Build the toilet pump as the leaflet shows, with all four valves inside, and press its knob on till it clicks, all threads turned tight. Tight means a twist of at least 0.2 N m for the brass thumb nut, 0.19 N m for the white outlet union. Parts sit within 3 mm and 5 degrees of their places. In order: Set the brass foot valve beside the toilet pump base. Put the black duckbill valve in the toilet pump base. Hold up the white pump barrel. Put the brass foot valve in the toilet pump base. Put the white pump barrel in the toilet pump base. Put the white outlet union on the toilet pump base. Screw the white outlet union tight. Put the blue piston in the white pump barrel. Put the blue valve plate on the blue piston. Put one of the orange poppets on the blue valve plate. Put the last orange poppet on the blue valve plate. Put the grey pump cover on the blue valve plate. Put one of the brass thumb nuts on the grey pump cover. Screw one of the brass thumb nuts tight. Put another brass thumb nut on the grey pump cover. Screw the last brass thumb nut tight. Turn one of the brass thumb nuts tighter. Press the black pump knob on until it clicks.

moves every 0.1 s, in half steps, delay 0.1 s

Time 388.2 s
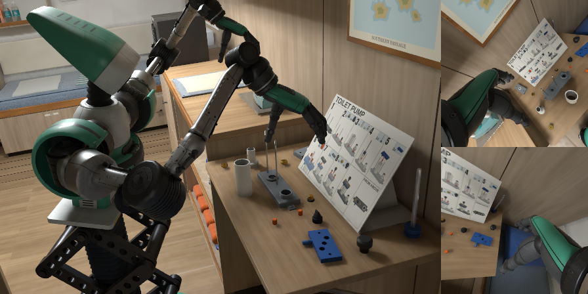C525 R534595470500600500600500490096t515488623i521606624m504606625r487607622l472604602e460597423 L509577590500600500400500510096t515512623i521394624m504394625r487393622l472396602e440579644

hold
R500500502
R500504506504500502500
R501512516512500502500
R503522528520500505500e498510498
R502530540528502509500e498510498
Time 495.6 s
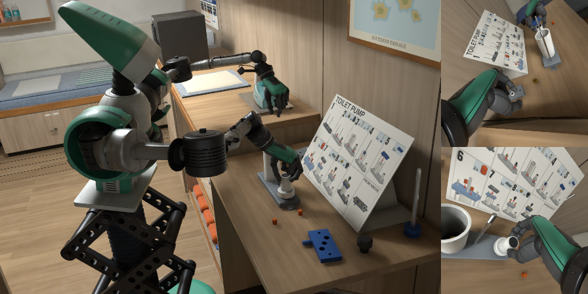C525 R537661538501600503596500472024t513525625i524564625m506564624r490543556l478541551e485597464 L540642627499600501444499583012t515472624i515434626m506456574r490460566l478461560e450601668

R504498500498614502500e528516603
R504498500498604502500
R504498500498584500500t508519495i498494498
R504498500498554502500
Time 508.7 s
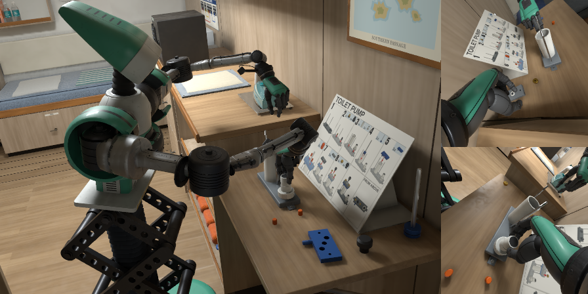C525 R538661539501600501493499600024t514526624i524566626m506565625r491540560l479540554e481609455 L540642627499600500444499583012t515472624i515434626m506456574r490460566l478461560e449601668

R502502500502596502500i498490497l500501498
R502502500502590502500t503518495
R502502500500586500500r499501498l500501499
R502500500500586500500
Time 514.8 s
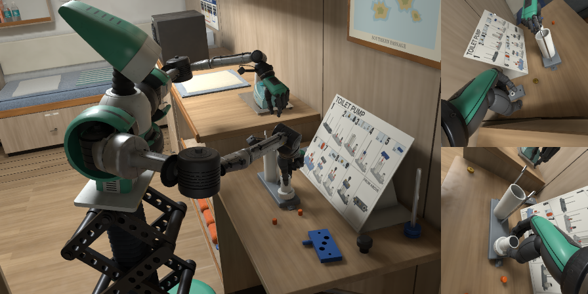C525 R538662538500600502524498597023t514526624i524565625m507563625r490540562l479539556e479604451 L541642627499600500444499583012t515472624i515434626m506456574r490460566l478461560e450601668

R500498502500538500500r500500497
R502498502500560500500t505528491i498487496r500500497l500500498
R502498500500574500500
R502498502500574500500t505529490r500501497l500500498e496476494
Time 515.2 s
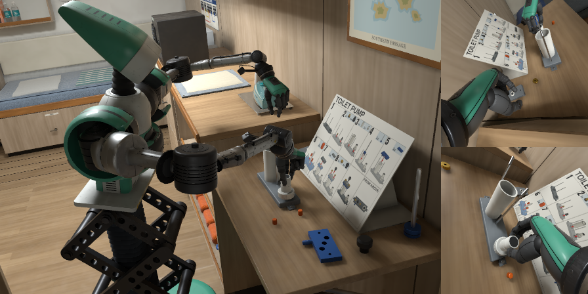C525 R538662538500600502557498582023t514526625i524565625m507563625r491540559l479540553e478598449 L540642627499600500444499583012t515472624i515434626m506456574r490460566l478461560e449601668

R502498502500562500500
R502498502500548500500
R502498502500536500500m499488495r499501499l500501499
R502498502500528498500
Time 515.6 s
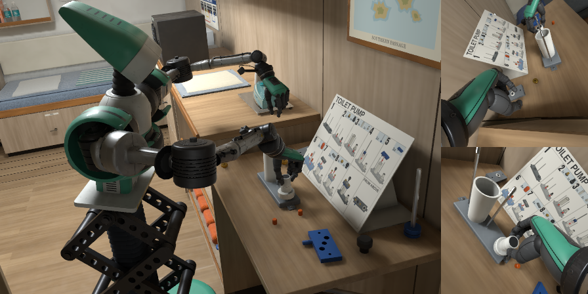C525 R538662538500600502582499557023t514526625i524565625m507563625r490541557l479540552e478597449 L540642627499600501444499583012t515472624i515434626m506456574r490460566l478461560e450601668

R502498502500524500500
R502498502500524500500t505529490r500502499l500501499
R504498502500524500500
R504496502500524500500
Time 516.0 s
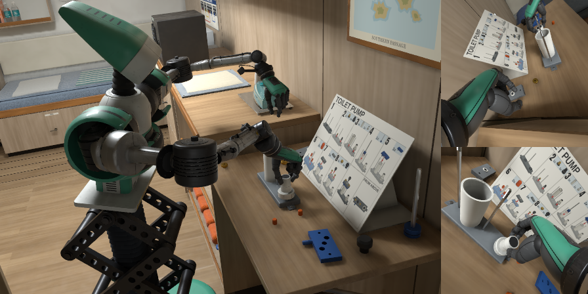C525 R538662538500600502589499545023t514526625i524565625m506563625r490542556l478541551e478597450 L540642627499600500444499583012t515472624i515434626m506456574r490460566l478461560e450601668

R504496502500524500500
R504496502500526500500
R504496502500526498500
R504496502500526500500
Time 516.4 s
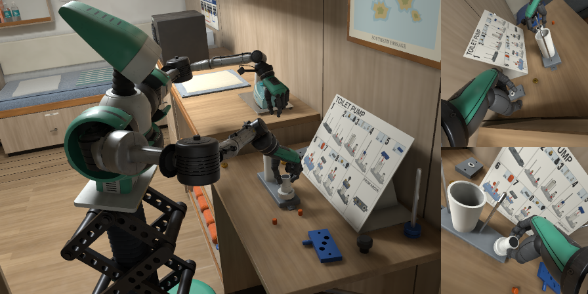C525 R538662538500600502596499529023t514525625i524565625m506563625r490543556l478542551e479598452 L540642627499600501444499583012t515472624i515434626m506456574r490460566l478461560e450601668

R504496502500524500500e509492518
R504496502498524500500
R504496502498524498500t507530490
R504496502500526500500
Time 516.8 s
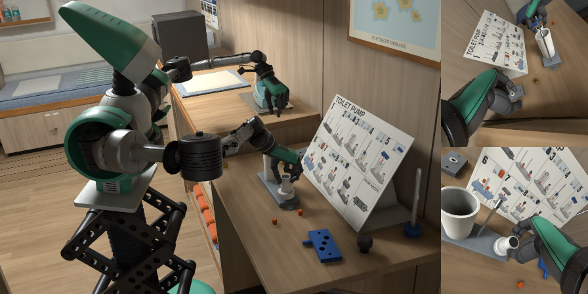C525 R538662538501600501599499511023t514525625i524564625m506563625r490543556l478542551e481597456 L540642627499600500444499583012t515472624i515434626m506456574r490460566l478461560e450601668

R504496502500526500500
R504496502500524500500
R504496502500524500500
R504496502500526500500
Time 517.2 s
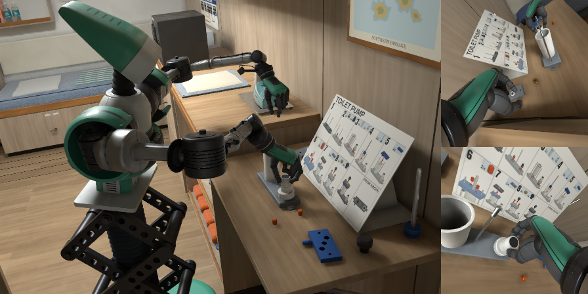C525 R537662538500600502600500495023t514525625i524564625m506563625r490543556l478542551e483597459 L540642627499600501444499583012t515472624i515434626m506456574r490460566l478461560e450601668

R504496502500526498500
R504496502500524498500
R504496500500524500500
R504496500500526500500e507496522
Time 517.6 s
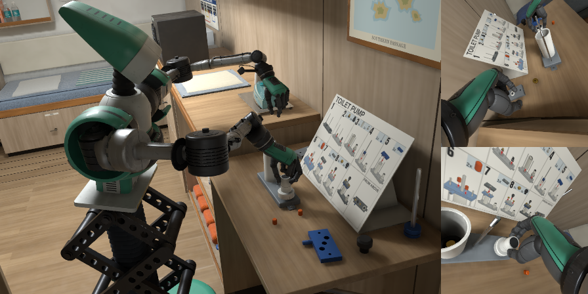C525 R537662538501600502598500481023t512525625i524564625m507563625r490543556l478542551e484598462 L540642627499600500444499583012t515472624i515434626m506456574r490460566l478461560e450601668

R504496500500526500500t510530490
R504496500500522500500
R504496500500516500500t512530490m499488495
R504496500500512500500
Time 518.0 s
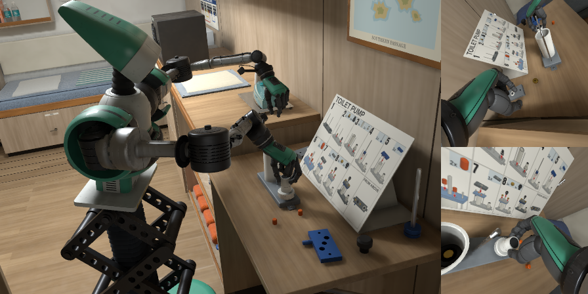C525 R537662538500600502594500466023t511525624i524563625m507563625r490543556l478542551e485598465 L540642627499600500444499583012t515472624i515434626m506456574r490460566l478461560e449601668

R504496500500510500500
R504494500500510500500t513530489
R504494500500510498500
R504496500500510498500
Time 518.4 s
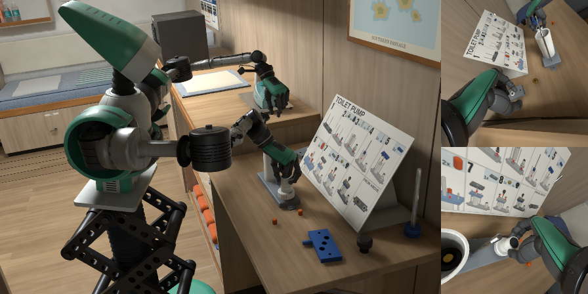C525 R537662538500600502592500460023t511526624i524563625m506563625r490543556l478542551e486598467 L541642627499600500444499583012t515472624i515434626m506456574r490460566l478461560e449601668

R504494500500510500500t515530489
R504494500500510500500
R504494500500510500500
R504494500500512500500
